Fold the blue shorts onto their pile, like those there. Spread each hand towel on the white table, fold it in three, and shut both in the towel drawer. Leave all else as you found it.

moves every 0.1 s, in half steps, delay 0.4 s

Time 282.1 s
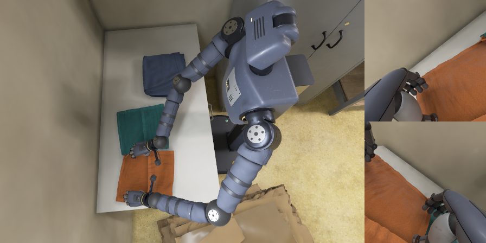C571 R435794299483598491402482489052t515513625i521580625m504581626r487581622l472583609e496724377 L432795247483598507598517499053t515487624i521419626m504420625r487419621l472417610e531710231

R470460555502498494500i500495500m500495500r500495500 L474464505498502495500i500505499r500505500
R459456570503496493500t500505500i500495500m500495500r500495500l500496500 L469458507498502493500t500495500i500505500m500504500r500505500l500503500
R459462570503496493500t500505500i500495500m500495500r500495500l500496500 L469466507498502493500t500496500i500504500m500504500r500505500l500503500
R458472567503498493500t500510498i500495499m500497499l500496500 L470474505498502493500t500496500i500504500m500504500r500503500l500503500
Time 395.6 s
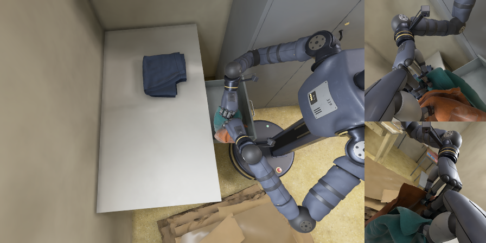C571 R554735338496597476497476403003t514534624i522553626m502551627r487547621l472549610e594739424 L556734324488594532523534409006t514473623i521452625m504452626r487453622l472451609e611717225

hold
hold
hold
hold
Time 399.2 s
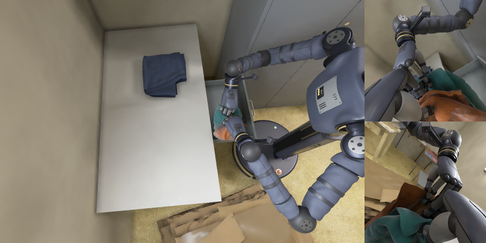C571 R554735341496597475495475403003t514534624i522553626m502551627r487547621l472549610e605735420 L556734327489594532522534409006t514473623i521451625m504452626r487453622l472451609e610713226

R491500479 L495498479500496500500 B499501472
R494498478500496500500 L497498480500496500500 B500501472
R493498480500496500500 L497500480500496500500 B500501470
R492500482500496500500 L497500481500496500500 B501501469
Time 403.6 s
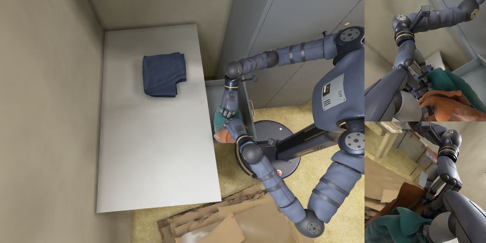C571 R555735339495597476497475403003t514534624i522553626m502551627r487547621l472549610e611729415 L557734324488594532524534409006t514473623i521452625m504452626r487453622l472451609e612707223

hold
hold
hold
hold
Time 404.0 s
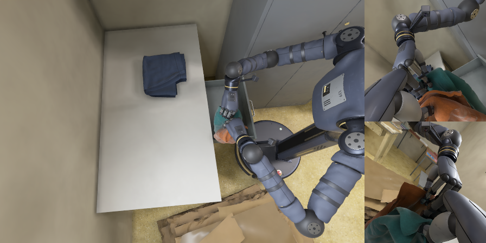C571 R555735339495597476497475403003t514534624i522553626m502551627r487547621l472549610e611729415 L557734324488594532524534409006t514473623i521452625m504452626r487453622l472451609e612707223

hold
hold
hold
hold
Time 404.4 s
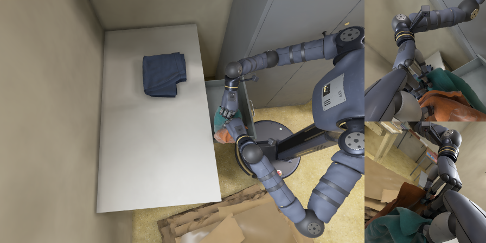C571 R555735339495597476497475403003t514534624i522553626m502551627r487547621l472549610e611729415 L557734324488594532524534409006t514473623i521452625m504452626r487453622l472451609e612707223

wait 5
R515500512e508500524 L515500512
R529502524e515500549 L529502524
R535506531e518498559 L535506531
R533508530e517498554 L535508531
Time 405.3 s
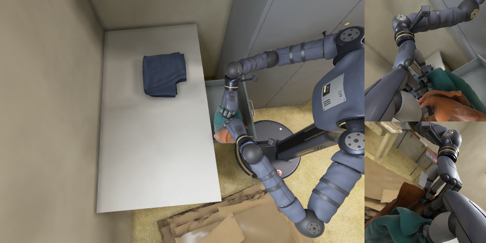C571 R555735339495597476497475403003t514534624i522553626m502551627r487547621l472549610e611729415 L557734324488594532524534409006t514473623i521452625m504452626r487453622l472451609e612707223

R531510525e520504542 L530510527
R527514519 L526512521
R521516517 L521514517
R519516516501502498500 L519514516502500501500
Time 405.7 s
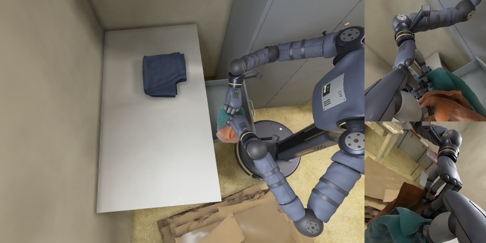C571 R560736344495597476497475403003t514534624i522553626m502551627r487547621l472549610e614729423 L563735329488594532524534409006t514473623i521452625m504452626r487453622l472451609e612708224

R516516515 L516516513
R513518511 L513518511
R508522507 L510522508
R507526505 L507526505
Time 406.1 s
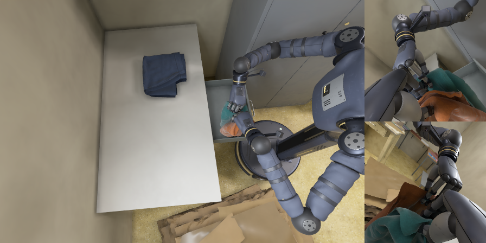C571 R566739348495597476497475403003t514534624i522553626m502551627r487547621l472549610e618731430 L568738334488594532524534409006t514473623i521452625m504452626r487453622l472451609e612710225

R505530504500502500500 L506530502
R505534504 L505532504
R506538502500502500500 L503534503
R504536501 L502534501
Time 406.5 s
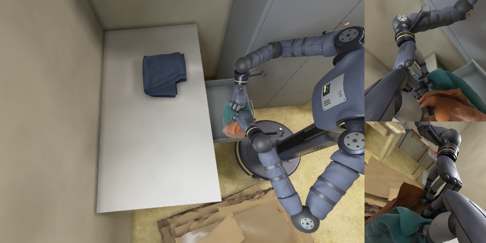C571 R568744350496597476496476403003t514534624i522553626m502551627r487547621l472549610e622733433 L570742336488594532524534409006t514473623i521451625m504452626r487453622l472451609e612713226

R502536501 L502534501
R500534500500502500500 L500534500
R500534500 L500532500
R500532500 L501532498
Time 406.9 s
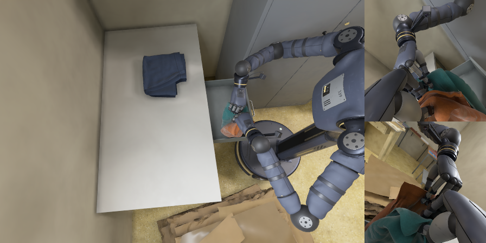C571 R569751351495597476494476403003t514534624i522553626m502551627r487547621l472549610e626736434 L571749337488594532524534409006t514473623i521451625m504452626r487453622l472451609e613716226

R501532498 L501532498
R501534498500502500500 L501532498
R501534498 L501532498
R501530498 L501530498
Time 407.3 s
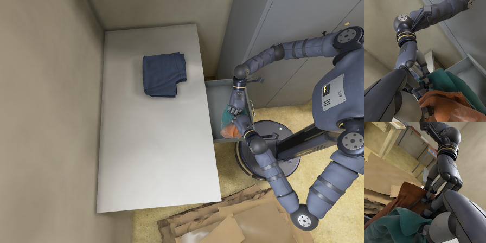C571 R569759351495597476494476403003t513534624i522553626m502551627r487547621l472549610e629739434 L571757337488594532524534409006t514473623i521451625m504452626r487453622l472451609e615718227

R501520498 L501520498
hold
hold
hold
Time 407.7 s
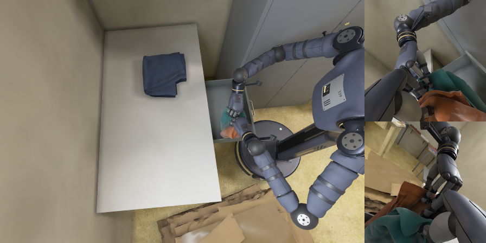C571 R569766351495597476493476403003t513534624i522553626m502551627r487547621l472549610e631741433 L571764336488594532524535409006t514473623i521451625m504452626r487453622l472451609e616720227

hold
hold
hold
hold
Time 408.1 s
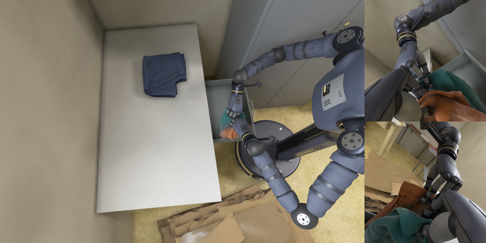C571 R569768350495597476493476403003t513534624i522553626m502551627r487547621l472549610e632742432 L571766336488594532524534409006t514473623i521451625m504452626r487453622l472451609e617721228

hold
hold
hold
hold
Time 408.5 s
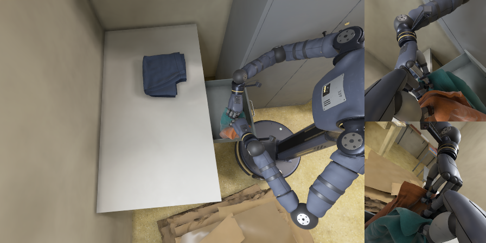C571 R569768350495597476493476403003t513534624i522553626m502551627r487547621l472549610e632742432 L571765336488594532524534409006t514473623i521451625m504452626r487453622l472451609e616721228

hold
hold
hold
hold
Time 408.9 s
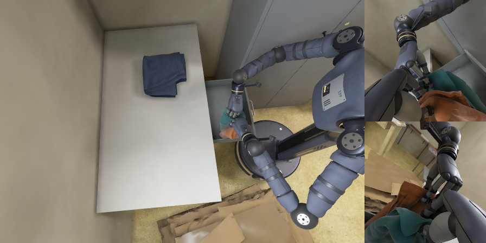C571 R569768350495597476493476403003t513534624i522553626m502551627r487547621l472549610e632742432 L571765336488594532524534409006t514473623i521451625m504452626r487453622l472451609e616721228

Re505506493
R501498498e513522473
Re521536452
Re525540443
R500500500e522536438
Re522532433
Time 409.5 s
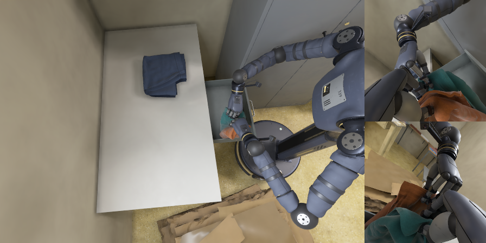C571 R569768351495597476493476403003t513534624i522553626m502551627r487547621l472549610e632742432 L571765336488594532524534409006t514473623i521451625m504452626r487453622l472451609e616721228

Re521526431
Re516518444
hold
hold
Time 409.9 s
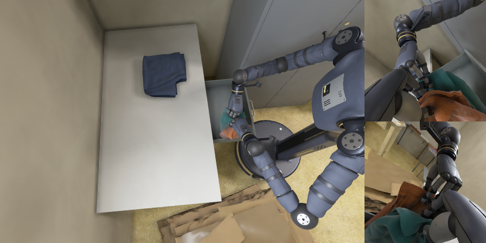C571 R569768350495597476493475403003t513534624i522553626m502551627r487547621l472549610e636750420 L571765336488594532524534409006t514473623i521451625m504452626r487453622l472451609e616721228

hold
hold
R498506516502502501500e499496519 L502498501
R496512531504502500500e498492542
